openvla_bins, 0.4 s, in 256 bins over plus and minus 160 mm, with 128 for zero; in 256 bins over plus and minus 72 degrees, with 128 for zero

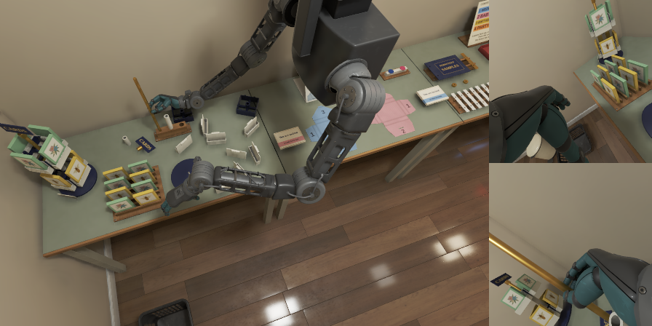R -445 -256 1400, -69 65 -33, -73 -60 34, 8, tips 14 35 124, 24 57 125, 6 57 125, -10 42 56. L -235 149 1095, 1 47 88, 95 -29 14, 96, tips 15 12 123, 21 -106 124, 4 -106 125, -13 -107 122. Base. Camera 1311, -1 -47 -88

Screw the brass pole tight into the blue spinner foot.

142 158 95 127 121 119 0 128 128 128 128 128 128 128 128 128 128 128 128 128 128 128 128 128 128 255 128 128 128 128 128 128 128 128 128 128 128 128 128 128 128
